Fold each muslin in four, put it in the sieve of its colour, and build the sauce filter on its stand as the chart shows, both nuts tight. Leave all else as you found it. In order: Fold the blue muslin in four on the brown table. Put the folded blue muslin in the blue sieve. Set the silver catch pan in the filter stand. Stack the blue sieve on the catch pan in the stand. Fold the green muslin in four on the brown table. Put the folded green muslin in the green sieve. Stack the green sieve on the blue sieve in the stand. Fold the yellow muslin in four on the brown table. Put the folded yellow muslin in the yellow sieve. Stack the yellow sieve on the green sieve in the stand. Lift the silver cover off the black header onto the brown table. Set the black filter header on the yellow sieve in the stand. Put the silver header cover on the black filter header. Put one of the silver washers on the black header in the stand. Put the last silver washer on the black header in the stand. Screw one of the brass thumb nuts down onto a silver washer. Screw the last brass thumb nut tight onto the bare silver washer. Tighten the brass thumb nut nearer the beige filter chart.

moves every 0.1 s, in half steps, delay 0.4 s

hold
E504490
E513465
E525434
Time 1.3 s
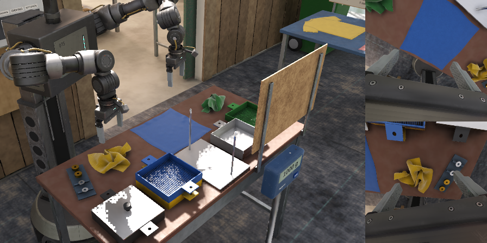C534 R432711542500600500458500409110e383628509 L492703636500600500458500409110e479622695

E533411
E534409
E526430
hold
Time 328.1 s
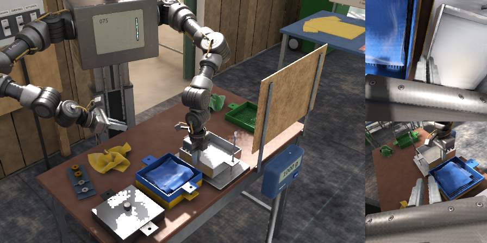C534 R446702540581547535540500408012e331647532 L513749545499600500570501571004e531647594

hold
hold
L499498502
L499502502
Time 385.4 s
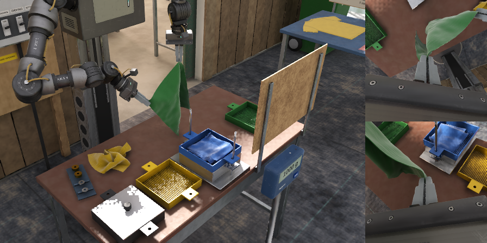C534 R464708594573568500505495400002e357669556 L495674627499600500400499498003e531580670

R480478519495474527500e584430478 L496516537500528500500
R478478521492476527500e588424482 L496516537500526500500
R480478522488476525500e595414487 L496516534500524500500
R481480524487476527500e599410494 L496514534500524500500
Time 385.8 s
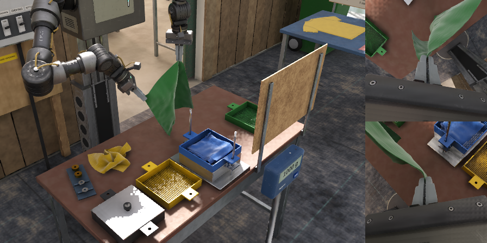C534 R459704598559580511521498402002e372655546 L495677635499600500402499517003e534581674

R483478522485476525500e599406502 L496516534500524500500
R483478522488476525500e593406513 L495516535500524500500
R484478524488476525500e587412519 L495516535500524500500
R484478524487476524500e587414530 L494516534501524499500
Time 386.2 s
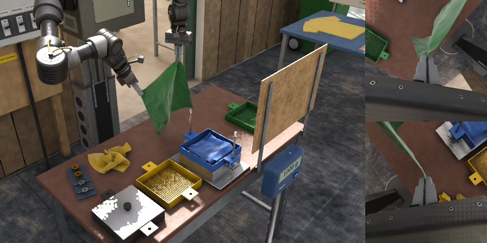C534 R455700601543589514537496407002e388640542 L494680642499600500406500535003e536583677

R484478524487476524500e584414539 L492516532501524499500
R484478524487476524500e580414543 L492518532500524500500e501508499
R483478522487478524500e575418550 L492518530500524500500e507514504
R484478521485478522500e570420552 L492518530500522500500
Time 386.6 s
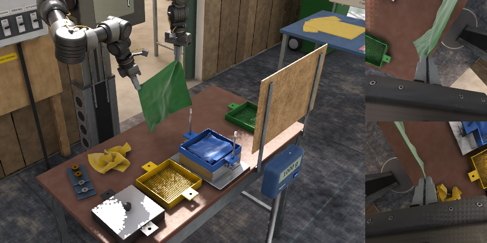C534 R452696605526596511552496415002e406623543 L494684649499600500413500550003e538585679

R487480518488480520500e557436554 L494514525500518500500
R491484514493486515500e539454540 L495508518500514500500
R493494507496492510500 L497506511501508499500
hold
